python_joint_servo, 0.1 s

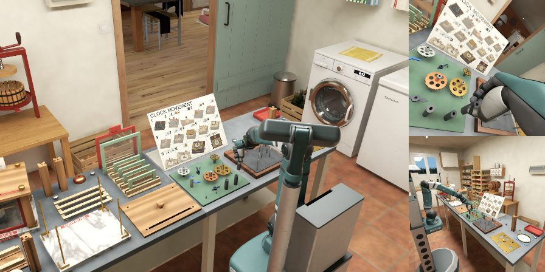R joints 22 -5 125 23 1, 481 -154 143, 0 1 -100, 92 -38 -1, 8, tips 16 35 124, 21 56 125, 4 59 126. Torso joints 471. Base. Camera -564 890 1186, 66 -53 -53, -61 -79 3
arm.servo_j([0.385, -0.081, 2.174, 0.408, 0.009])
arm.gripper.move(0.008)
arm.move_thumb(0.016, 0.035, 0.124)
arm.move_index(0.021, 0.056, 0.125)
arm.move_middle(0.004, 0.059, 0.126)
torso.move(0.471)
base.move(0.000, 0.000, 0.000)

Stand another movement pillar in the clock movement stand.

arm.servo_j([0.499, -0.025, 2.102, 0.416, -0.001])
arm.gripper.move(0.000)
arm.move_thumb(0.016, 0.045, 0.121)
arm.move_index(0.020, 0.052, 0.123)
arm.move_middle(0.005, 0.053, 0.123)
